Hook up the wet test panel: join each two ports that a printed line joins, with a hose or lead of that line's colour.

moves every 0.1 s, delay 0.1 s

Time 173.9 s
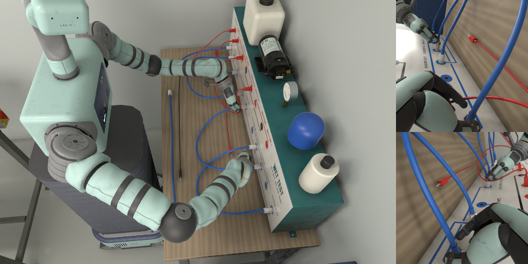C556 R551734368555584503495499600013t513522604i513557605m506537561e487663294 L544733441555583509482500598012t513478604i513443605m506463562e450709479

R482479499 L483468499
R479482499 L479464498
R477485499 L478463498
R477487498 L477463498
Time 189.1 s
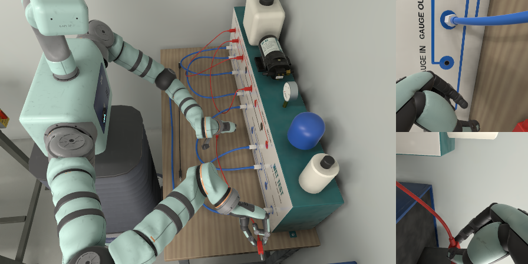C556 R537675286522565427597476508002t512529604i513549606m506538555e454633264 L532739416502579562400505497012t513478604i513443605m506463562e467702452

L475507496489509500500
R498498502500500500500 L476510498490508501500
L483511499493506501500
L491513499496503500500e497500509
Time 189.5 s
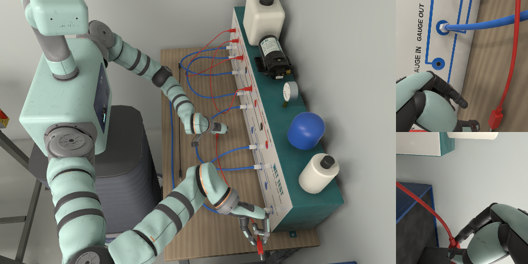C556 R537675286521565428597476508002t512529604i513549606m506538555e454633264 L523744414508587549400505508012t513478604i513443605m506463562e462707461

Rt500504499i501494498 L495514499499501500500e500499503
L498514500
L499513501
R498497501 L499508501
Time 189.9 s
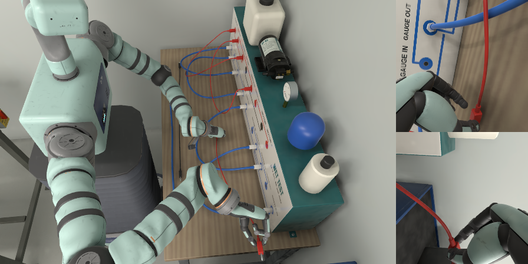C556 R537675286521566428597477507002t512528604i513549605m506538555e454633264 L522751414509587549401505509012t513478604i513443605m506463562e461707462

hold
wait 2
Lt500498500i500502500
Lt500496500i500504500
Lt500496500i500504500
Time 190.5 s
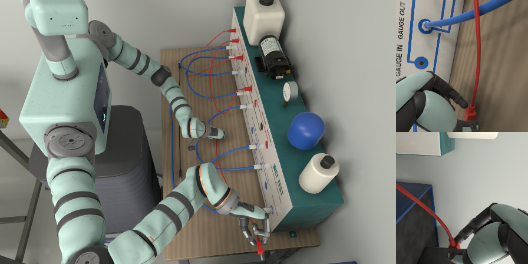C556 R537675286521566428597477507002t512528604i513549605m506538555e454633264 L522751414509587549401505509010t513477604i513444605m506463562e461707461

Lt500496500i500505500
Lt500496500i500505500
Lt500496500i501505500
Lt500496500i501505500
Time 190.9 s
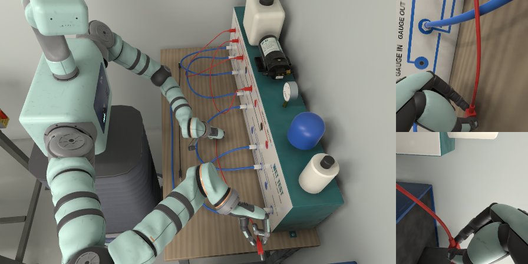C556 R537675286521566428597477507002t512528604i513549605m506538555e454633264 L522751414509587549401505509003t513472604i513449606m506463562e461707461

Lt500498499i500503499
Lt501494498i501507497m500500499
Lt501489496i502511495m500500497
L498498501t501488496
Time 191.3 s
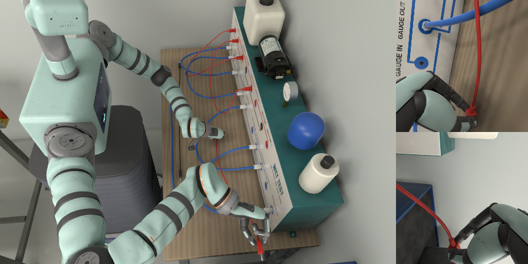C556 R537675286521566428597477507002t512528604i513549605m506538555e454633264 L522751414509587549401505509002t513472604i513451605m506463561e461707461

L498492500t501488496m500500497
L496484499m500500497
L492475497i501511496
L490470496m500500497
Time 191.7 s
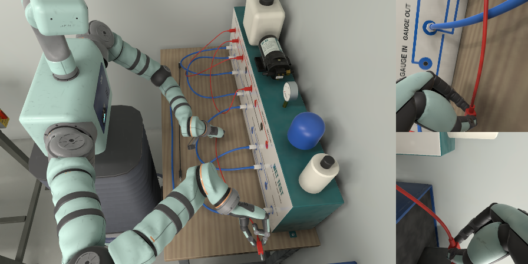C556 R537675286521566428597477507002t512528604i513549605m506538555e454633264 L522748413509587549401505509001t513471604i514451605m506463558e461707461

L493479498e500500498
hold
Lm500500498
hold
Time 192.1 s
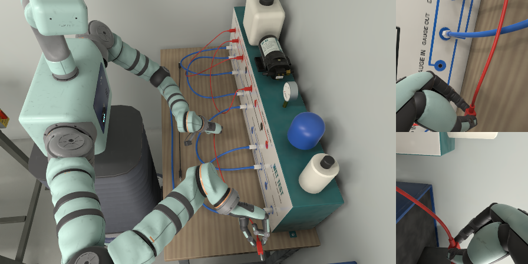C556 R537675286521566428597477507002t512528604i513549605m506538555e454633264 L519740412509587549401505509001t513471604i513451605m506463555e460708461

hold
R496505505501496502500 L498485500501503500500m500499498
R491515511502489506500 L498465499502507500500
R488520515503485508500 L498453498502510500500e508492502
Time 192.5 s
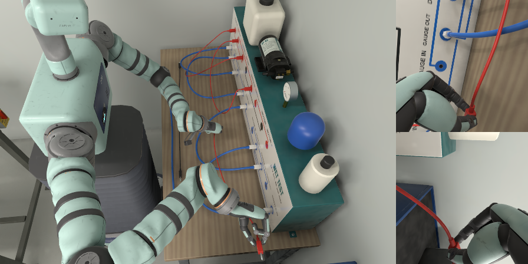C556 R536677287523567429597479512002t512528604i513549605m506538555e453633263 L519736412510586549401505512001t513471604i513451605m506462553e461707461

R487521516504484508500t500506499i501494498 L497451498503510501500e510491500
R486521518504484508500t500507498i501493497 L497454499503510501500
R486519521504484508500t500509498i501492497m500500499 L496460498503510500500
R486517525503484508500t501510497i501491497 L494464498503511500500
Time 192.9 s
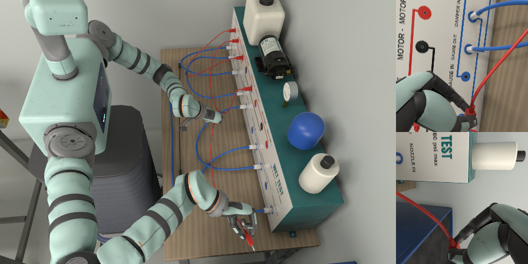C556 R531687295531574440593490535002t512528604i513548605m506538555e448633261 L518715411518585550404503528002t513471604i513451605m506462552e464704460

R485515528503484508500t502511497i502490497m500500498 L493465498504511501500
R486513530504484508500t502512496i502489496 L494469499504510501500e508493495
R488511531504484508500 L496474499503511500500e509490501
R493509537502483506500e513502505 L499482502501513500500e509487513
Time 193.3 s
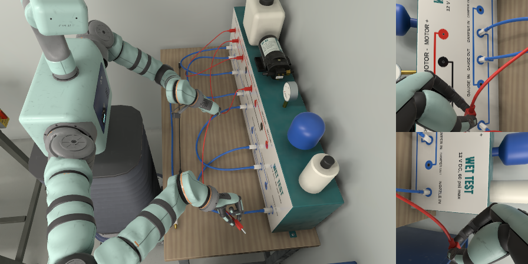C556 R526694306534579450584497554002t512528604i514548605m506538553e448634261 L516702410524583551409500542002t513471604i513451605m506462552e466703458

R498506545501482503500e523505509 L503491505500516501500
R501504550501482501500e527509511 L507498508500517501500
R504502551500483500500e530511513 L508501509499518501500
R505501551500483500500t502510497i501490496e532509517 L508502509499518501500
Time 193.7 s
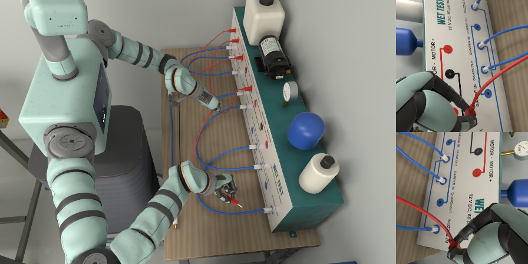C556 R526698328543582463564501577001t512529604i514548605m506538553e461637266 L519698411536582544424499565002t513471604i513451605m506462552e469695472

R504501551501482500500t502512497i501489496 L508501509499518501500
R505502550501482500500t502512496i502489496 L509502509499518501500
R506501550501482500500 L509501509499518501500
R508501547501482501500 L510502508499518502500
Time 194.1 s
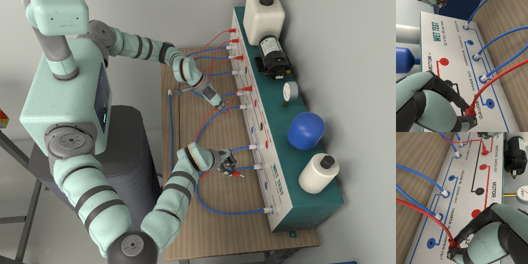C556 R528700348550583474545501590001t512529604i513548605m506538553e471640273 L523699414545583533442499582002t513471604i513451605m506462552e467692481

R511502542500482501500 L511502508499518501500
R515503533500483500500 L517503507499518501500
R520504522501484500500 L524504506499517501500
R524504513501484501500 L528504506499517500500
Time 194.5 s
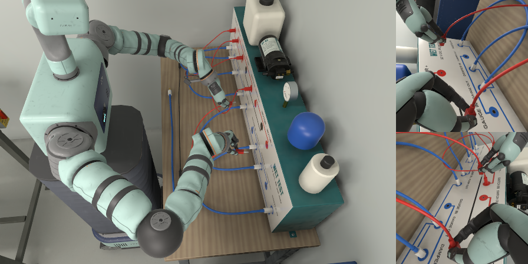C556 R535702369554584490516501599001t512529604i514548605m506538553e483642286 L531702417550585517470499595002t513471604i513451605m506462552e465688488

R527505509501483500500 L529504505499517500500
R521502506501488499500e510490518 L521503503499512500500
R509498502e505493510 L508500501
R500497500t502509497i501490496e502498504
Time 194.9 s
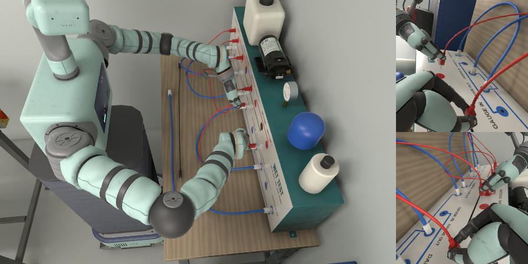C556 R546704373554584502496500600001t512529604i514548605m506538553e487637292 L542704419552585505490500599002t513471604i513451605m506462552e467686487

Rt502506498i500494498e501503501
Rt502505499i500495499m500500501
Ri501496499m500500502
hold
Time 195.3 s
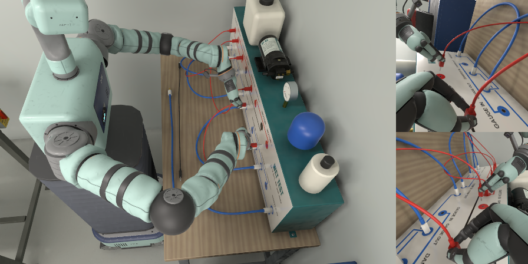C556 R545703372555584502496500600002t512528604i513549606m506538553e487638292 L542703419553585505490500599002t513471604i513451605m506462552e467686487

hold
hold
R503500500499498500500 L504497501
R507501500499496500500 L509497502
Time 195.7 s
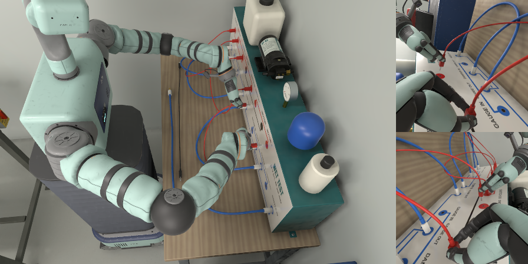C556 R546704372555584502496500600002t513528604i514549606m506538555e487638293 L542704419552585505490500599002t513471604i513451605m506462552e467685486

R508501501500496500500 L510498502
R508500501501497499500 L509498501
R507499501 L507497501
R504499501500500500500 L505498501
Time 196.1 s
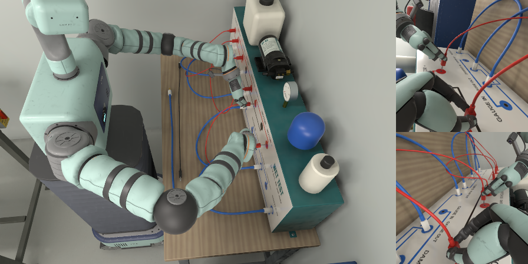C556 R550705373555584505490500600002t513528604i514549606m506538555e488642294 L547703420552585505490500599002t513471604i513451605m506462552e469684484

R501499500 L502498501
R499498500
hold
hold
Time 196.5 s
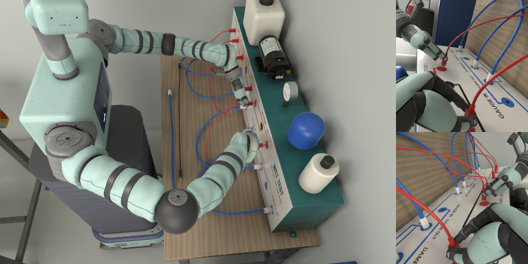C556 R551705373554584505490500600002t513528604i514549606m506538555e488642294 L548703420552585505490500599002t513471604i513451605m506462552e470684484

hold
hold
R499499500
hold
hold
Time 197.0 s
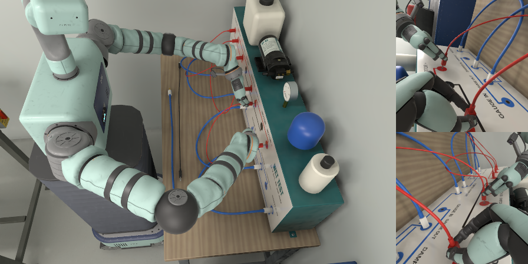C556 R551705373554584505490500600002t513528604i514549606m506538555e488642294 L548703420552585505490500599002t513471604i513451605m506462552e470684484

Rt500507498i501492497m500499501 Lt502485495i502514495m500501501
R500498500t501512496i502487495 Lt504474488i505524488
R502497500499500504500t501518493i503482492m499500500 L500500500501499497500t506465479i508533479
R504496500499500509500m500501498 L502501500501498494500
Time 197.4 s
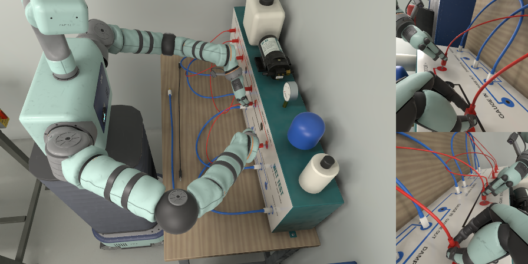C556 R551705373554584505490501600001t513529604i514548605m506537555e488643294 L548703420553585506490500599000t513470604i513452605m506463553e470684484

R506496501500500507500t501520492i503481491 L505502501500499495500i508534478
R509498501t502523490i504477489 L508502502
R511500500t503526487i505474486m500500499e504504507 L511502503t504467480m500499499
R512501501t503529485i505471483e504504508 L512501503
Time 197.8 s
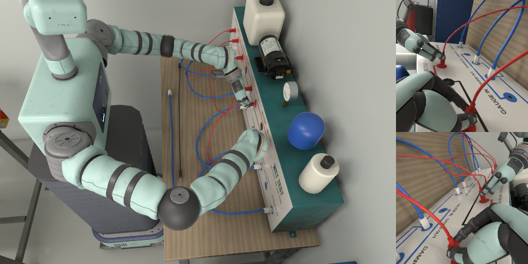C556 R554704373547588504490500600000t514530604i515548605m506538553e490645297 L550704420558581506489500599000t515469603i514451605m506463553e469686483

R515502501t503532483i506468480 L515502504
R517503500t503534480i507465477 L518503504
R514503500 L514504503
Rt502534480 L512504502501499500500
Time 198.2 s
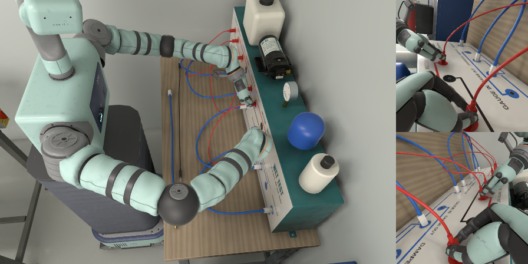C556 R556704373547588504490500599000t516531604i514548605m506538553e491647300 L552703420558581506489500599000t517469603i514451605m506462552e471685481

hold
hold
R507503500t501532482i506467479 L507504502t501469483i507532480
R502502499t500526487i505473485 L502503501t499475488i505527486
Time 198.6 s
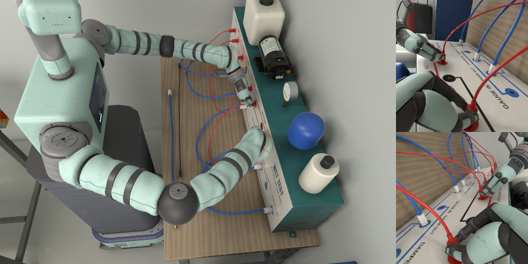C556 R556704373547588504490500599000t517531604i514548605m506538553e491647300 L552703420558581507489500599000t517469603i514451605m506462552e471685481

R498501500t499522490i504476488 L498501501t498479491i504523489
R495500500t499518492i503479490 L495500500t499482493i504520491
R495500499t500517494i503482492 L495500500t499484494i503518492
Rt501515495i503483493 L496499500t500485494i503516493
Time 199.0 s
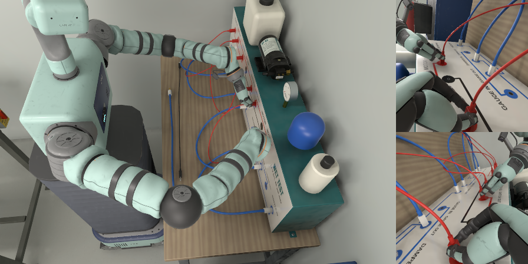C556 R555704373547588504490500600000t515530604i514549605m506538553e490645297 L551704420558581507488500599001t515470604i513451605m506462552e470685483

R496499500t501514495i502484493 Lt501486495i503515494
Rt501513495i500485494 Lt501487495i501515494
Rt501510497i498488496 Lt501491497i501511496
Rt501503499i501496499 Lt500497499i500504499
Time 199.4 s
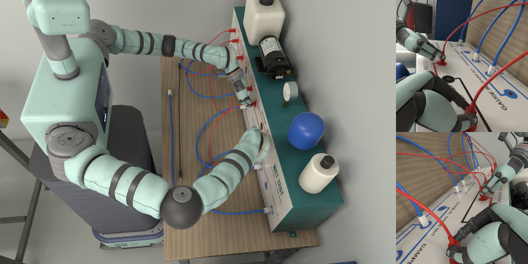C556 R555704373547588504490500600001t514530604i514549606m506538553e490644297 L551704420558581507488500599001t514470604i514451605m506462552e469685483

Rt501500500i503500500 Lt501500500i501500500
Rt502499500i503501500 Lt501501500i501499500
Rt501498500i501502500 Lt500501500i500498500
Rt501498500i501502500 Lt501502500i500498500
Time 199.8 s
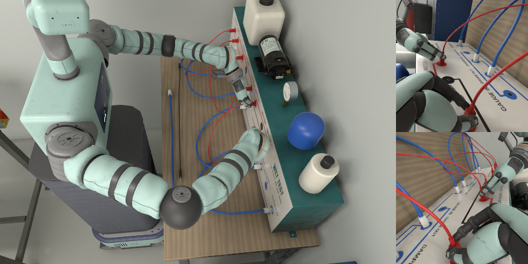C556 R554704373547588504490500600004t514528604i517551606m506538553e490644297 L551704420558581507488500599004t514472604i514448606m506462552e469685483

Rt500495500i500505500m500500501 Lt500505500i500495500m500501502
Rt499495500i498505500m500499505 Lt499505500i499496500m500501505
Rm500500505 Lm500502506
Rt499498500i497502499m500500505 Lm499501506
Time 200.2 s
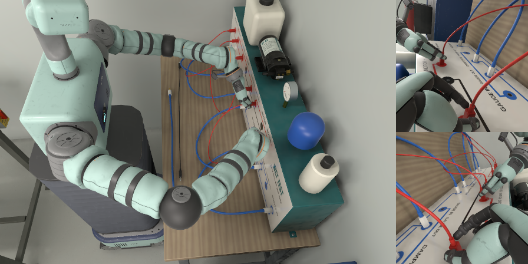C556 R554704373547588504490500600010t514523604i516556606m506537556e490645297 L551704420558581507488500599010t514476604i514444606m506463555e469685483

R497497500i497501499m500500505 L497497500t499501500m499500505
R489488499 L489489499m500500502
R479480498 L479480498m500500502
R465479497e489474486 L465479497m500500502e491499513
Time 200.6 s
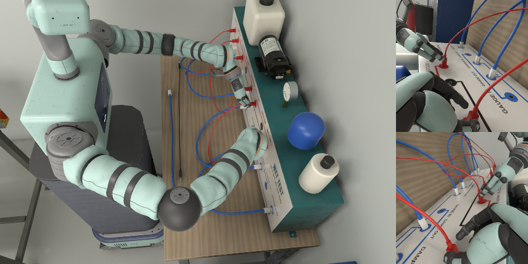C556 R550700372547588504490500600012t513522604i513557605m506537561e488640294 L546700420558581507488500599011t513477604i513444606m505464561e468684486

R454483497m499500501 L454483496e487502516
R449487496 L449487496e485501518
R451491496 L452491497e486501516
R469495498 L470495498e492500510
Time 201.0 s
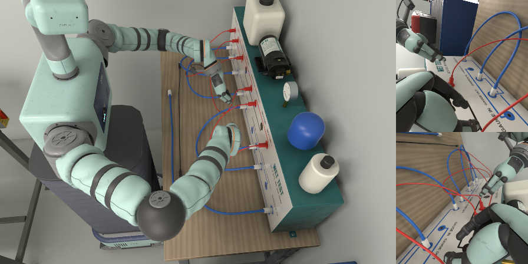C556 R530694371548588504491500600012t513522604i513557605m505537562e480628286 L526694418558581507488500599011t513477604i513444606m505464562e462685494

R489498500 L490499499
hold
hold
hold
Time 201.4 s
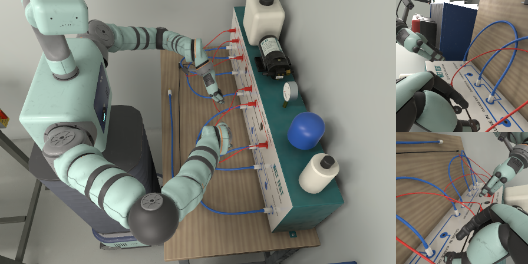C556 R527694370547588504490500600012t513522604i513557605m505537562e480627286 L524694418558581507488500599011t513477604i513444606m505464562e461685495

hold
R496498500 L497497500
L497498499
hold
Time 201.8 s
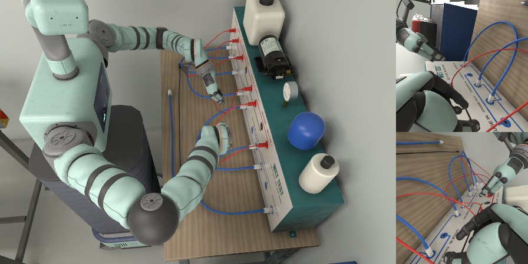C556 R527694370547588504490500600012t513522604i513557605m505537562e479627285 L523694418558581507488500599011t513477604i513444606m505464562e461684495

R499499500 L499499500
hold
hold
B498498500
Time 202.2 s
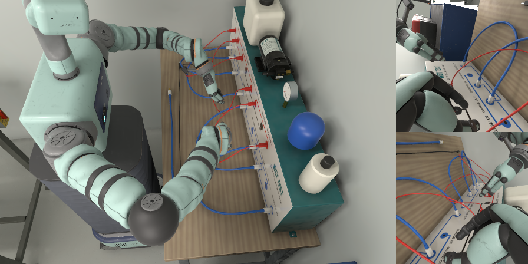C556 R527694370547588504490500600012t513522604i513557605m505537562e479627285 L523694418558581507488500599011t513477604i513444606m505464562e461684495

B492490500
B483480500
R496497495500500500500 B475471500
R494497493 B469463500
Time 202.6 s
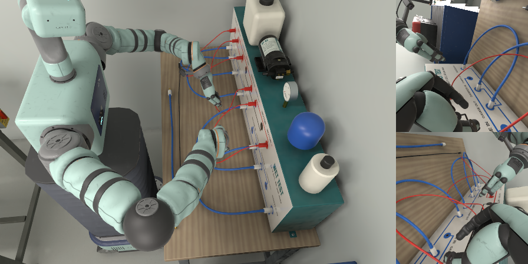C556 R523694366546589504490501600012t513522604i513557605m505537562e476627280 L519694413557582507488500599011t513477604i513444606m505464562e458684490

B464457501
B461455501
B461454500
B464457500
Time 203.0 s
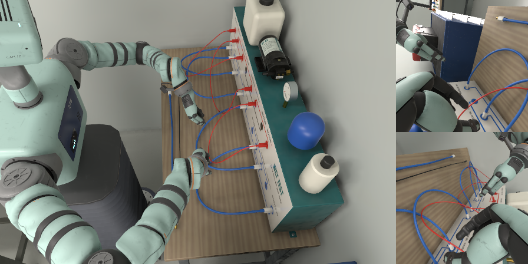C556 R505694341547588504490501600012t513522604i513557605m505537562e458627256 L501693388558581507488499599011t513477604i513444606m505464562e440684465

B467461500
B473468500
B480476500
B488486500
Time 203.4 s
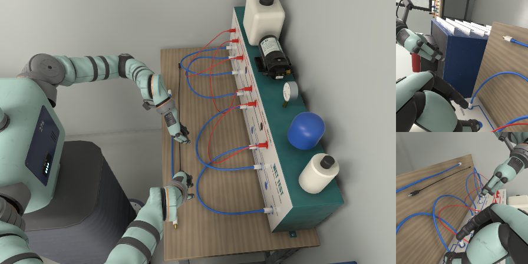C556 R495694326547588504490500600012t513522604i513557605m505537562e449627243 L491693373558581508488499599011t513477604i513444606m505464562e431685452

hold
hold
hold
hold
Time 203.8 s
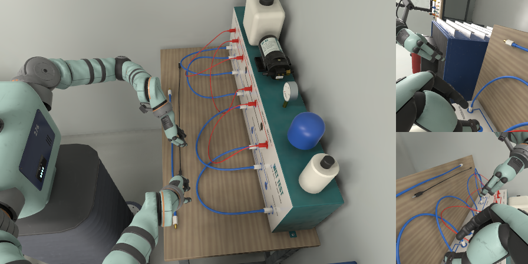C556 R494694325546589504490501600012t513522604i513557605m505537562e447627240 L490694373557582507488500599011t513477604i513444606m505464562e428685448

hold
R493504497500508499500i500499500 L492503514500493499500
R492511500499515499500t500503500i500498500 L490509533500485499500
R492512505499517498500t500507499i501494499m500500498 L490511541500483500500
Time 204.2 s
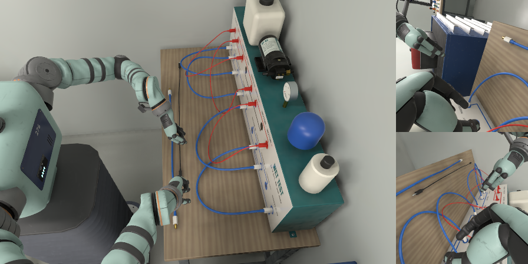C556 R492697324547588498501502600011t513522604i513556605m505537562e447627240 L488696379557581514477500597011t513477604i513444606m505464562e422686453

R494511506500518498500t500502500i500499500m501500500 L491513541499483500500e471507517
R495511504500518498500t499498500i499501500m500500501 L492512540499483499500e470508515
R494511502500518498500m500500501 L491511539500483499500e470506514
R493511501500518498500 L490511538500483500500
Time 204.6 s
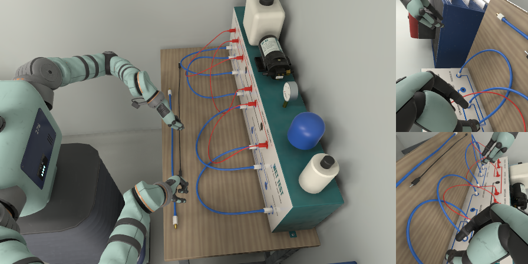C556 R490702325547587484528502596010t513524604i513556605m505537562e451636242 L484702398552581527453502588011t513477604i513444606m505464562e408688461

R493511502500518498500 L490511538500483500500
R494512502500518498500 L491512539500483499500
R494512503499518498500 L491512539500482499500
R493512503499518498500 L491512539501482500500
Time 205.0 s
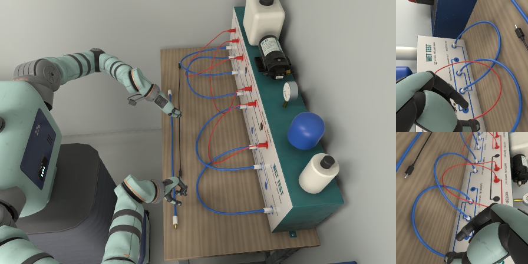C556 R487708326544585471554501584011t512523604i512556605m505537562e456643249 L480708416544581539431503572011t513477604i513444606m505464562e395689466

R494512502499518498500 L491511539501483500500e475504503
R494511501500517498500 L491511538500483499500
R494511501500517498500e509512524 L491511538500483499500
R494512501499518498500e509512526 L490512539500483500500
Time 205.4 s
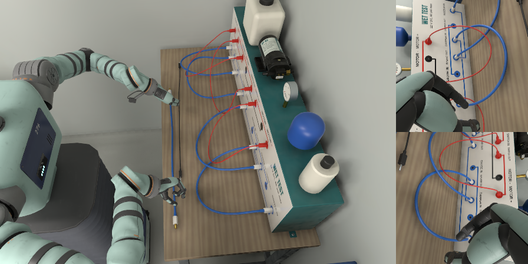C556 R485714327536584460574500567011t512523604i512556605m505537562e461649259 L476714434533581548415503552011t513477604i513444606m505464562e384690467

R494511501499518498500e507513526 L491511539500483500500
R494511501499518498500e506513525 L492511539500483499500
R495512501500518498500 L491512538501483499500
R495512501500517498500 L491514537501483500500
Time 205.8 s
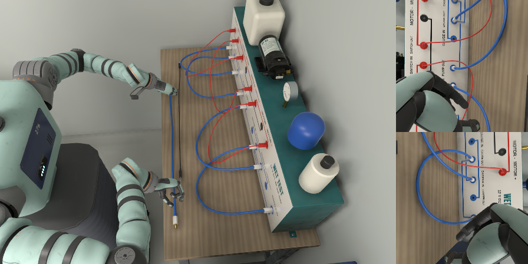C556 R482719327527583451588498547011t512523604i512556605m505537562e463654268 L472719450521581554405504531011t513477604i513444606m505464562e377691467

R495512501499517498500 L492516534500483500500
R494520501499516498500 L492520530500484499500
R494529500500515498500 L492525527500486499500
R494532500500514498500 L493529525500487500500
